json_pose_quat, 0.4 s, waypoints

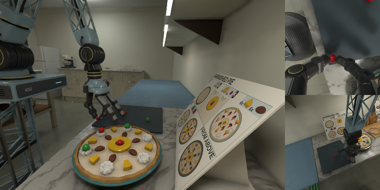R 480 -37 49, 3 -2 -100, 94 -34 3, 13, tips 0 -19 176, 30 121 160, 0 17 178, -30 121 160. Camera 714 -603 305, -4 97 -25, 100 5 3
{"arm": {"position": [0.480, -0.037, 0.049], "rotation": [0.015, 0.820, 0.572, 0.007], "gripper": 0.013, "thumb": [0.000, -0.019, 0.176], "index": [0.030, 0.121, 0.160], "middle": [0.000, 0.017, 0.178], "ring": [-0.030, 0.121, 0.160]}}

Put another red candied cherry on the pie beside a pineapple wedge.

{"arm": {"position": [0.503, -0.085, 0.090], "rotation": [0.014, 0.784, 0.620, 0.008], "gripper": 0.000, "thumb": [0.000, -0.018, 0.175], "index": [0.030, 0.120, 0.160], "middle": [0.000, 0.014, 0.177], "ring": [-0.030, 0.118, 0.162]}}
